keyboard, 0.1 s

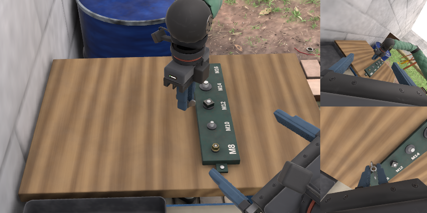R 48 651 729, 0 100 1, 54 0 84, 19. L 116 440 396, -48 23 85, 75 -40 53, 110. Camera 1575, -1 68 74, 100 1 0

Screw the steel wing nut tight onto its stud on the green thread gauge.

R> d15 f5 s6 q6 x19
